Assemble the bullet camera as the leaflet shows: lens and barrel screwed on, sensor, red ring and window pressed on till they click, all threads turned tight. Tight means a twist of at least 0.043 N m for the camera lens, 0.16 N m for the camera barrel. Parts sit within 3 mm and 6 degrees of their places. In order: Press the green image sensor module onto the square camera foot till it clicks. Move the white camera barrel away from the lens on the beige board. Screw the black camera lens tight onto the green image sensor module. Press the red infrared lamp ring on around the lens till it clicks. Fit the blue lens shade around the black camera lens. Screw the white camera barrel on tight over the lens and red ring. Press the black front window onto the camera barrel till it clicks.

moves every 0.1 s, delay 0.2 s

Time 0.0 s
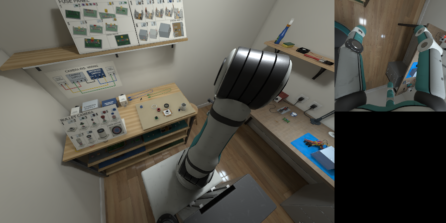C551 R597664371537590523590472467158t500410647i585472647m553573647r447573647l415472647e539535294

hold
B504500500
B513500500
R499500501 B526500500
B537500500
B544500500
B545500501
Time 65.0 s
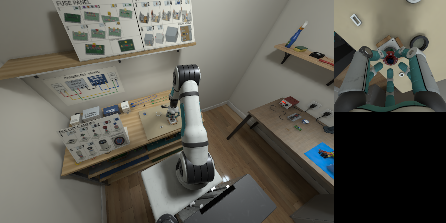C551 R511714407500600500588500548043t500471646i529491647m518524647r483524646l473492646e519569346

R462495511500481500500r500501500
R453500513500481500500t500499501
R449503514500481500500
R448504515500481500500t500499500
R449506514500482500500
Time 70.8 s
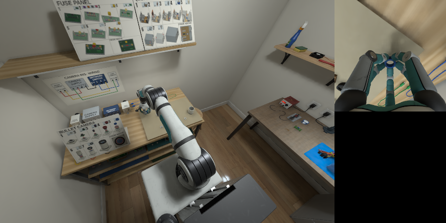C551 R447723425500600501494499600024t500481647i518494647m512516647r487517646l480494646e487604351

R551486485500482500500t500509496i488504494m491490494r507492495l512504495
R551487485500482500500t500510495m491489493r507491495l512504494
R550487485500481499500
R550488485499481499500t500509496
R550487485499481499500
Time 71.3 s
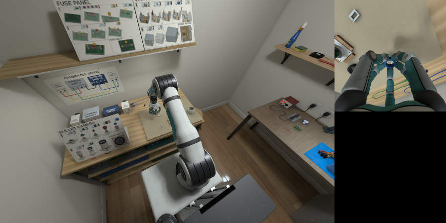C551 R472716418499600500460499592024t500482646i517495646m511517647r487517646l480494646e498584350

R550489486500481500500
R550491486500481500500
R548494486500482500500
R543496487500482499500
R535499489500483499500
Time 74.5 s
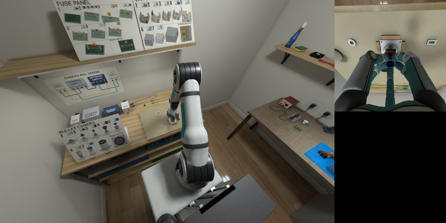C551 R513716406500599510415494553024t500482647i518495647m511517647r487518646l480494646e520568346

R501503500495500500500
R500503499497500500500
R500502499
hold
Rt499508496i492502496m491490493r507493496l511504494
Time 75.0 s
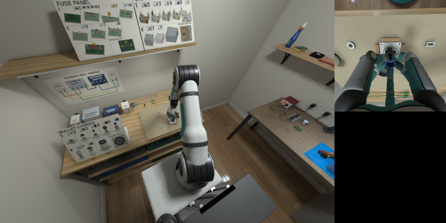C551 R513718407500600501415500553024t500482647i518495647m511517647r487518646l480494646e520571348

Rt499508496i490502495m490489493r508492495l512505494
Rt499507496i492502496m492491494r506494496l510504495
R501500499t500502499i497501499m497497499r502498499l503501499
R501499499t500499500i501500500m500501500r500501500l500499500
Rr500501500l499500500
R501499498t500499500i501500500m501501500r500501500l499500500
Rt500499500i501500500r499501500
R501496499500499500500t500497500i503499500m502502500r498502500l497499500
R502488500500492500500t500493500i507497500m504505500r496505500l494498500
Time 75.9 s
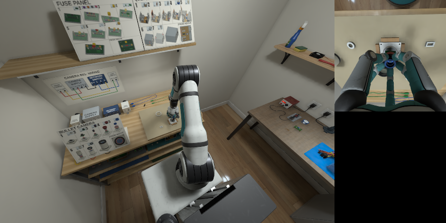C551 R513717406501600501415500553028t500480647i519495647m512519647r486519647l478494647e520571348

R505479502500486500500t500490500i510496500m505507500r495508500l491496500
R514477507500482500500t500489500i511496500m506508500r494509500l490496500
R524481513500482500500t500489500i511496500m507508500r493510500l489496500
R536487520500482500500t500489500i511496500m507509500r493510500l489496500
R543492524500482500500t500489500i511496500m507509500r493509500l489496500
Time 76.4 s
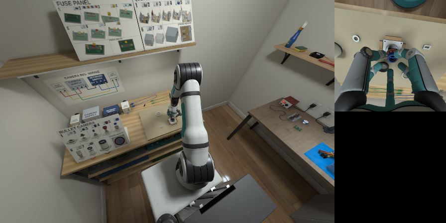C551 R516711408501600501407500538046t500470647i528491647m517525647r481526647l470491647e522567345

R547495526500481500500l493497500
R547495526500481500500r498502500l497499500
R547496526500482500500r500499500
R547496526500482500500r501499500
R544496524500482499500r501499500
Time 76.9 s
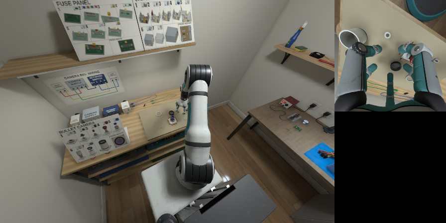C551 R537706421500600501400500504074t500456647i542486647m526536647r473537647l458486647e533571348

R539496521500482499500
R530496516500485500500
R522497511500488500500
R512498505
R503499501501498499500
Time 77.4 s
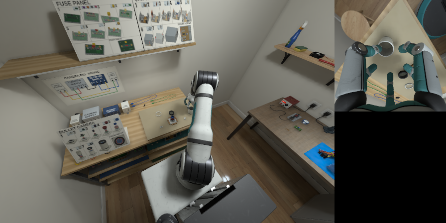C551 R560705434499600499404499471073t500455647i542486647m526536647r474536647l458486647e544582353

hold
hold
R500498499
hold
hold
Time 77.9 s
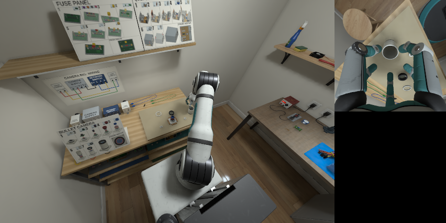C551 R562705435500600500406500467073t500455647i542486647m526536647r474536647l458486647e544583353

R499498499
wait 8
R500499498
hold
hold
hold
R499508498
R499517498
R500526498
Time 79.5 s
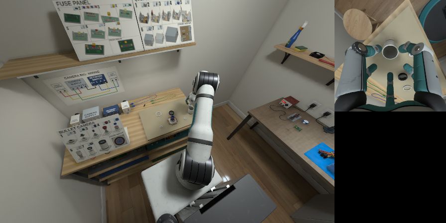C551 R562705435500600500406500467073t500455647i542486647m526536647r474536647l458486647e544583353

R500529498
R500529498
R500524499
R500518499
R499512498
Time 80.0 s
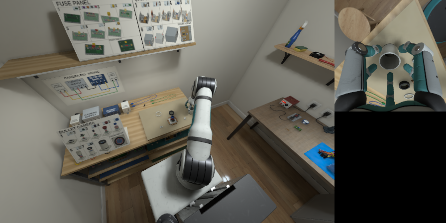C551 R561719434500600500406500467073t500455647i542486647m526536647r474536647l458486647e545591357

R499505498
hold
R500499499
hold
Rt500503500i498501500m498497500r501498500l502501500
Rt500506500i495502500m496495500r503496500l505502500
Ri495502500r503496500l505502500
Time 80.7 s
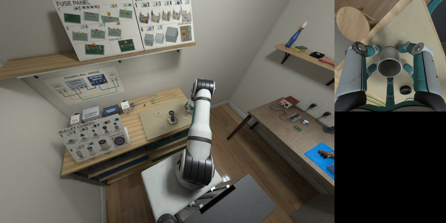C551 R561724434500600500406500467073t500455647i542486647m526536647r474536647l458486647e545595358

Rt500506500i495502500m496495500r503496500l505501500
Rt500506500i495502500m496495500r503496500l506501500
Rt500506500i495502500m496494500r503496500l505501500
Rt500506500i495502500m496494499r503496500l505502500
Rt500500499i494501500m496494500r503496500l502501500
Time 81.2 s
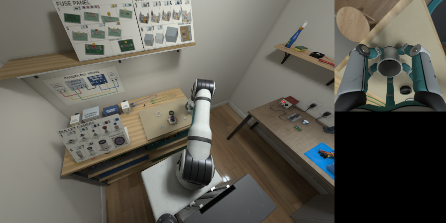C551 R561724434500600500406500467058t500464647i536489647m521530647r477531647l464488647e545595358

Ri494501500m499498499r501499500l501500499
Rt500504499i497501499m497496498r502498499l504501499
Rt500509498i494503497m495493496r505494497l509503497
Rt500512497i490504495m492489495r508490495l514505495
R499496499t500512496i488504495m491488494r508489495l515505495
R498486498t500511496m491487494
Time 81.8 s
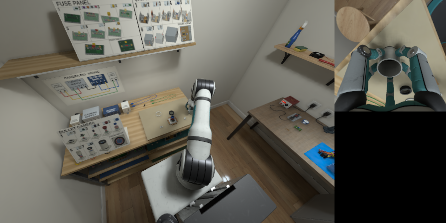C551 R561724434500600500406500467051t500467647i531490647m519527647r480528647l467489647e545595358

R495475496500499500500l514504495
R484471490500492500500
R472471483500485500500
R462474478500482500500
R457477475500481500500
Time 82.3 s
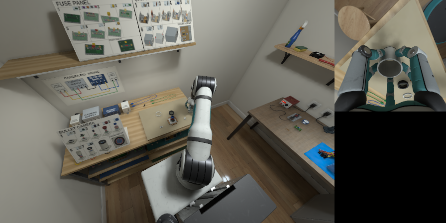C551 R558716433500600500407500463050t500467647i531490647m519527647r480528647l467490647e543588355

R454479473499481500500
R454480473499482501500
R454482474500482501500
R455485474500481500500
R457490475499481500500
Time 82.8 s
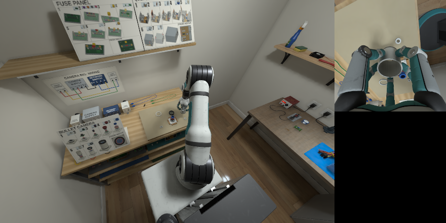C551 R536704420500600500425500434050t500467647i531490647m519527647r480528647l467490647e532570347

R462496477499482501500
R470500482500485501500
R479501487500488500500i489504495m491488494r506488495l514503495
R489499493500493500500
hold
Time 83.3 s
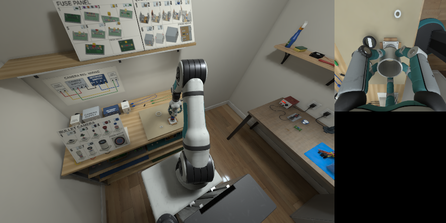C551 R514701408500600501452501412050t500467647i531490647m519527647r480528647l467490647e521561340

hold
hold
hold
hold
R501500500
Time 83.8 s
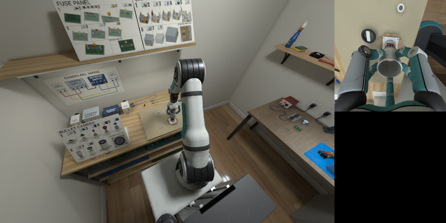C551 R513701407500600500456500410050t500467647i530491646m518527647r479527646l467489647e521561340

hold
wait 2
Rr508489495l514505494
hold
hold
R501505499
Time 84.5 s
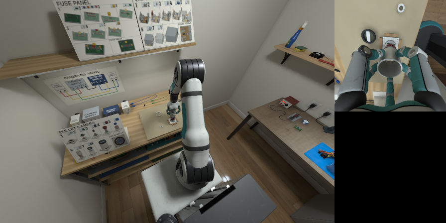C551 R513701407500600500456500410050t500467647i531491646m519527647r480528646l467490647e521561340

R502512499
R502517499
R501518499
R501520498
R500520499
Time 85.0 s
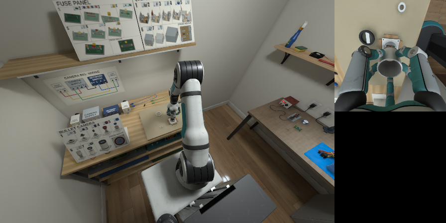C551 R513707407500600500456500410050t500467647i531491646m519527647r480528646l467490647e521564342

R500517499
R500514499
R501510499
R501507499
R501506499
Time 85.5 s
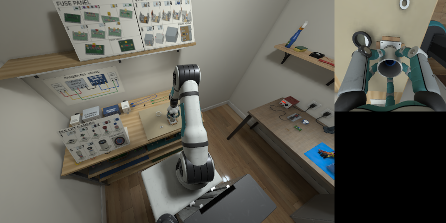C551 R513716407500600500456500410050t500467647i531491646m519527647r480528646l467490647e520570347

R500505499
R500504499
R500504499500504500500
R501502499500522500500
R500500499500541500500
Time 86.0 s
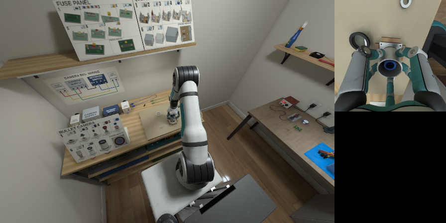C551 R513720407500600500455500411050t500467647i531491646m519527647r480528646l467490647e520573349

R500500499500551500500
R500500499500553500500
R500500498500553501500
R500500498500553501500m490488494r506488495l513503495
R500500499500553500500
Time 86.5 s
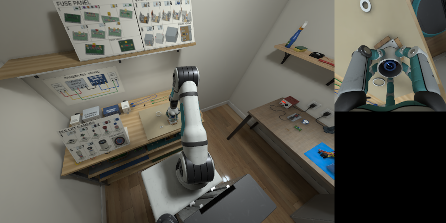C551 R513720407500600500402500478050t500467647i531490646m519526647r480528646l467490646e520573349

R500500499500553500500
R500500499500553500500
R500500499500553500500
R500500499500553500500
R500500499500553501500
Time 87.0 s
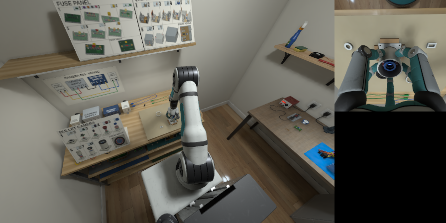C551 R513720407500600500421500561050t500467647i531491646m519527647r480528646l467490647e520573349

R500500499500553501500
R500500499500553500500
R500500499500553500500
R500500499500553500500
R500500499500554500500
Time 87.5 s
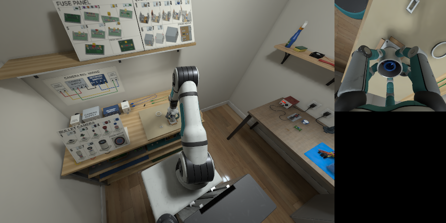C551 R512720407500600500506500600050t500467647i530491646m518527647r480528646l467490647e519573349

R500500499500553500500
R501500499500553500500
R501500499501553500500
R501500499501553500500
R500500499500553500500
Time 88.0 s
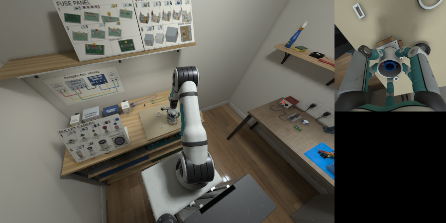C551 R513720407500600500586500551050t500467647i531491646m519527647r480528646l467490647e519574349

R500500499500553500500
R500500499500553500500
R500500498500553500500
R500500498500553500500
R500500498500553500500
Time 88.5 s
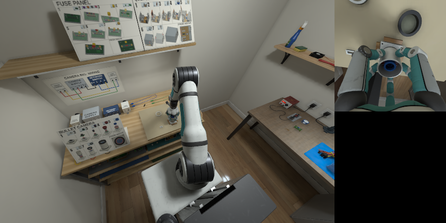C551 R513720407500600500586500449050t500468647i531491646m519527647r480528646l467490646e520574349

R500500498500550500500
R500500499500532500500
R500500499500512500500
hold
hold
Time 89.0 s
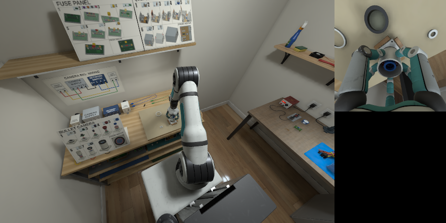C551 R513720407500600500535500406050t500467647i531491646m519527647r480528646l467490646e520574350

Rt500507498i492503497m493491496r506491497l510503497
R499499499t500503499i497501499m498497499r502497499l504501499
R499499499500498500500t500499500i501500500m500501500r499500500l499500500
R499499498500496500500r499500500
R499499498500492500500t500499500m500500499r499500500l499500500
R500499499500486500500i500499500m500500499r499501500l499500500
R500499499500471500500t500498500i502499500m501502500r498503500l497499500
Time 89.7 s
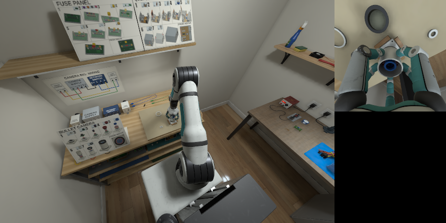C551 R513720407500600500540500408054t500465647i533490647m520528647r479528647l466489647e520573349

R500499499500456500500t500497499i502498499m502503500l497499500
R500499499500449500500i502498499r500501500
R500499500500448500500t500499500i501499500m501501500l500500499
R500499500500448501500m501501500l501500500
R501499499500448501500m501500500
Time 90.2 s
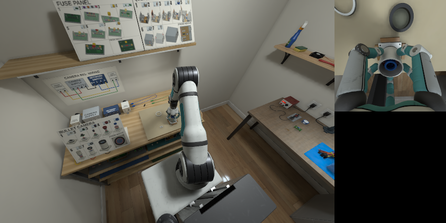C551 R513720407500600500588500452060t500462646i535489646m522531647r478531647l463488647e520574349

R501499499501449500500
R501499499501449500500
R500499499500448500500
R501499499500448500500
R500499500500448500500
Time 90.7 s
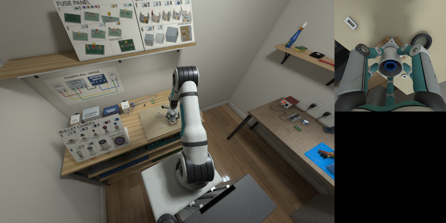C551 R513720407500600500590500543060t500462647i536488646m523531647r478531647l464488647e520573349

R501499499500448500500
R500499499500448500500
R501499499500449500500
R500499500500449500500
R500500499500448500500
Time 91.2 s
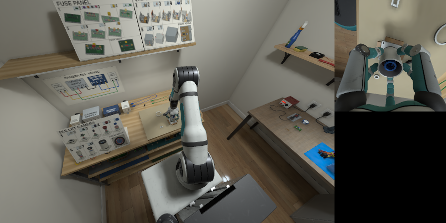C551 R513720407500600500517500599060t500462647i536488646m523531647r478531647l464488647e520573349

R500500499500448500500
R501499499500448500500
R501499499500448500500
R501499499500448500500
R500499499500448500500
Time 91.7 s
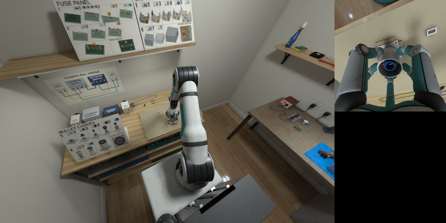C551 R513720407500600500429500571060t500462647i536489646m523531647r478531647l464488647e520573349

R500499499500449500500
R500499499500449500500
R501499499501452500500
R501499500501469500500
R501499499500488500500
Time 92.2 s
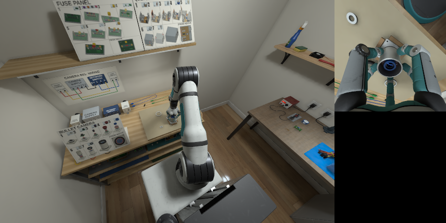C551 R513720407500600500401500484060t500462647i536488646m523531647r478531647l464488647e520574349

R500499499
hold
Rt500502500i499500500m498498500r501498500l502501500
Rt500506500i496501500m497495500r503496500l505502500
Rm497495500r503496500
Rt500501500i496501500m497495500r503496500l505502500
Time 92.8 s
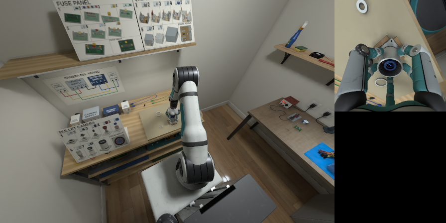C551 R513720407500600500406500466059t500463647i536489646m522531647r478530647l465489647e520573349

Ri499500500m499499500r500499500l500500499
Rt500506498i496501499m496495498r503496498l506501498
Rt500510497i491503497m494492496r506492496l510503496
Rt500512496i488504496m492489495r508489495l514504495
R501499499500504500500i489504495
R500500499500522500500
R500500499500541500500m492489495
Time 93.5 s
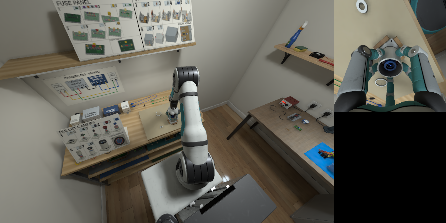C551 R513720407500600500406500466050t500466647i532490646m520527647r481527646l468490647e520573349

R500500499500551500500
R500500499500553500500
R500500499500553500500
R500500499500553500500
R500500499500554500500
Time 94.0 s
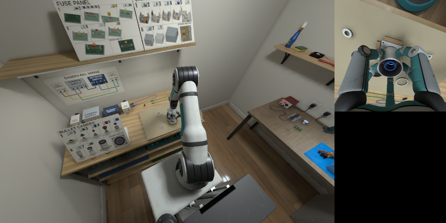C551 R513720407500600500406500534050t500467647i532490646m520526647r481527646l468490647e520574349

R500500499500554500500
R500500499500553500500
R500500499500553500500
R500500499500553500500
R500500499500553501500
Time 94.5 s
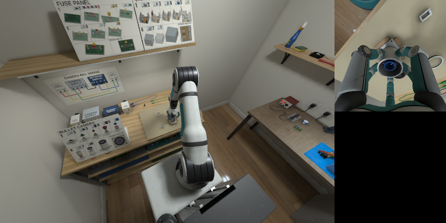C551 R513720407500600500476500597050t500467647i532490646m520527647r481527646l468490647e519574349

R500500499500553501500
R500500499500554500500
R500500499500554500500
R500500499500553500500
R500500499500553500500
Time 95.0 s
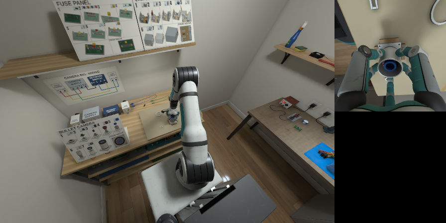C551 R513720407500600500567500574050t500467647i532490646m519527647r481527646l468490647e519574350

R500500499500553500500
R500500499501553500500
R500500499501553500500
R500500499500553500500i490503497r506489495
R500500499500554500500
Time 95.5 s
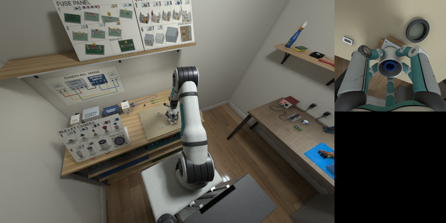C551 R513721407500600500597500476050t500467647i532490646m520527647r481527646l468490646e520574350

R500500499500554500500
R500500499500550500500
R500500499500531500500
R500500499500512500500
hold
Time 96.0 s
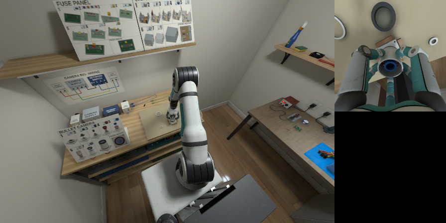C551 R513721407500600500545500411050t500467647i532490646m520527647r481527646l468490646e520574350

hold
Rt500508497i492502497m493492496r504492497l509502497
R500499499500499500500t500503499i497501499m498497499r501497499l503501499
R500499499500498500500t500499500i501500500m501500500r500501500l499500500
R500499499500496500500
R500499499500492500500t500499500m500501500r500501500l499500500
R501499499500486500500t500499500i501499500m500501500r499501500l499500500
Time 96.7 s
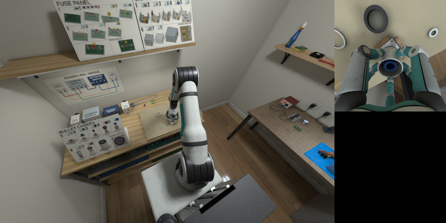C551 R513721407500600500536500407052t500466647i533490646m520527647r480528646l468490647e520574349

R501499499500471500500t500497500i503499500m502502500r498502500l497499500
R500499499500457500500t500497500i503498500m502502500r498502500
R500499499500450501500i502499500r499501500
R501499500500448501500i500499500
R501499500500448500500i499500500r499500500
